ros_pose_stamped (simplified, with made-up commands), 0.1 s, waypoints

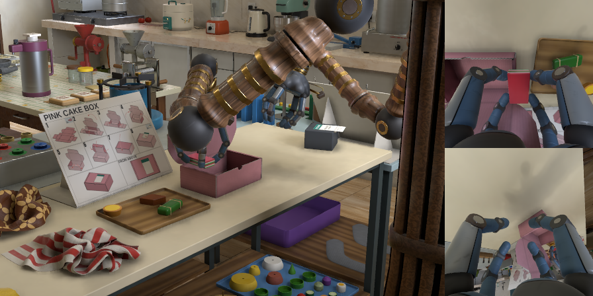R 635 -271 166, 15 44 -88, -9 90 43, 65, tips 0 -42 179, 42 0 179, 0 43 179, -42 0 179. L 630 125 123, 5 1 -100, -72 70 -3, 63, tips 0 42 178, 41 -1 178, 1 -40 178, -42 1 178. Base. Camera -674 1507 734, 63 -72 -29, -75 -66 0
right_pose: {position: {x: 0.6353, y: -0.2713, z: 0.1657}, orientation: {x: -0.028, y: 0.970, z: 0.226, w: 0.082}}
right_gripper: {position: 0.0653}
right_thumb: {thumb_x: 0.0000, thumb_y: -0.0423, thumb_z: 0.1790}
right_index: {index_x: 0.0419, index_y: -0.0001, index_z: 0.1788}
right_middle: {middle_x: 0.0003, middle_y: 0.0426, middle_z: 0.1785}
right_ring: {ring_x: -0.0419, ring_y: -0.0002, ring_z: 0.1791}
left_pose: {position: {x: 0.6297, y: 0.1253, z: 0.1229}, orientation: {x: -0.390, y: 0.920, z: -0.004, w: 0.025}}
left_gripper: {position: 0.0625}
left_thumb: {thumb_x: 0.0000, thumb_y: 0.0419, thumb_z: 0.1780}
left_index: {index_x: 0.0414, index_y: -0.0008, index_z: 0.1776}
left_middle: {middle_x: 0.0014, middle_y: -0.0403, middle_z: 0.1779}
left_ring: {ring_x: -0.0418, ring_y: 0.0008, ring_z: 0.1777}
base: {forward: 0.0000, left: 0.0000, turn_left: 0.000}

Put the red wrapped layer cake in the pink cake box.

right_pose: {position: {x: 0.6352, y: -0.2709, z: 0.1653}, orientation: {x: -0.024, y: 0.970, z: 0.227, w: 0.084}}
right_gripper: {position: 0.0655}
right_thumb: {thumb_x: 0.0000, thumb_y: -0.0426, thumb_z: 0.1789}
right_index: {index_x: 0.0420, index_y: -0.0001, index_z: 0.1788}
right_middle: {middle_x: 0.0003, middle_y: 0.0427, middle_z: 0.1785}
right_ring: {ring_x: -0.0418, ring_y: -0.0003, ring_z: 0.1790}
left_pose: {position: {x: 0.6389, y: 0.0011, z: 0.1143}, orientation: {x: -0.388, y: 0.921, z: -0.008, w: 0.026}}
left_gripper: {position: 0.0479}
left_thumb: {thumb_x: 0.0000, thumb_y: 0.0357, thumb_z: 0.1761}
left_index: {index_x: 0.0334, index_y: 0.0055, index_z: 0.1747}
left_middle: {middle_x: -0.0055, middle_y: -0.0321, middle_z: 0.1749}
left_ring: {ring_x: -0.0337, ring_y: -0.0053, ring_z: 0.1746}
base: {forward: -0.0004, left: -0.0009, turn_left: 0.000}
